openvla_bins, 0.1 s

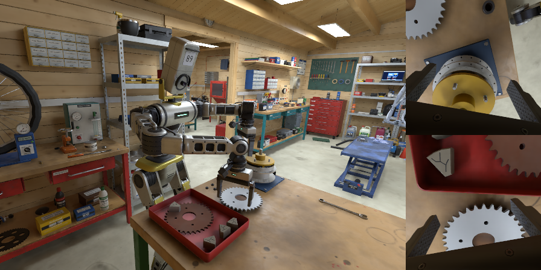R 117 238 798, -3 97 25, -88 -15 44, 110. L 205 71 1043, -3 96 27, -25 -27 93, 110. Base. Camera 500, 3 -97 -26

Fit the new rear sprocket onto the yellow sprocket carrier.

128 128 128 128 128 128 254 129 138 107 128 102 120 255 128 128 128
